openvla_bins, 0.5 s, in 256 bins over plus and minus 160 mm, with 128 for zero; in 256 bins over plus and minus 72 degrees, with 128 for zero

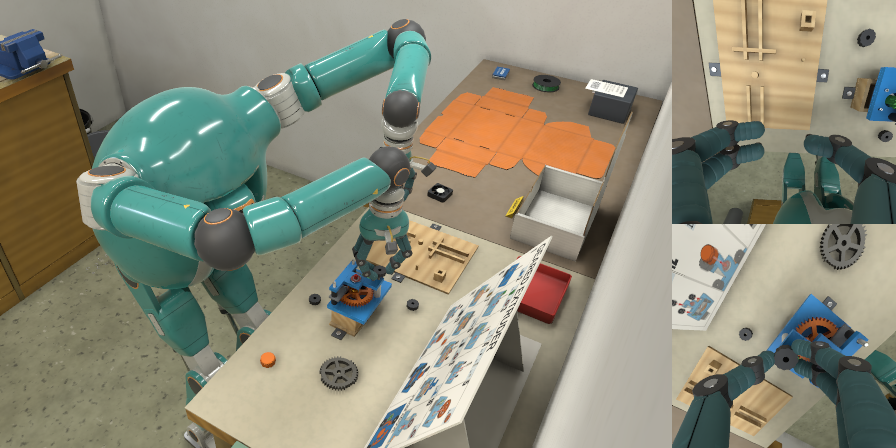R 87 86 1154, -1 77 64, -99 9 -13, 17, tips 0 -17 145, 12 16 146, -12 17 146. L 125 -42 1304, 0 77 63, -51 54 -66, 36, tips 0 27 129, 12 -25 131, -12 -26 130. Base. Camera 1783, 1 -77 -64

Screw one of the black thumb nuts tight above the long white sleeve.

128 133 132 128 128 128 4 128 128 128 128 128 128 128 128 128 128 128 128 128 128 128 73 128 128 128 128 128 128 128 128 128 128 128 128
